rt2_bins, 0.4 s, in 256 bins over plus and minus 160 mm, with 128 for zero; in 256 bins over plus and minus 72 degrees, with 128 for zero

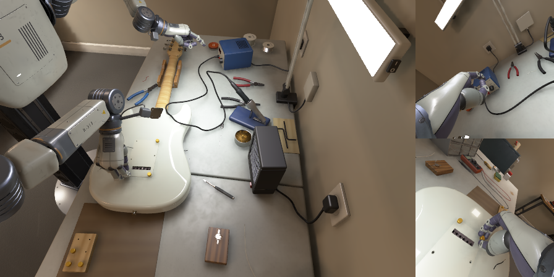R 437 -137 81, 1 0 -100, 32 -95 0, 5, tips 14 35 124, 24 55 125, 6 56 126, -10 43 56, -22 41 51. L 429 465 138, 32 20 -93, -79 -48 -37, 0, tips 33 -78 94, 29 -110 121, 5 -40 64, -10 -37 59, -22 -37 54. Base. Camera 791 -405 716, -19 58 -79, 95 31 0

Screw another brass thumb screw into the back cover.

0 128 128 128 128 128 175 206 129 124 128 128 134 128 128 133 128 128 127 132 127 128 129 128 128 128 128 128 128 255 128 128 128 128 128 128 128 128 128 128 128 128 128 128 128 128 128 128
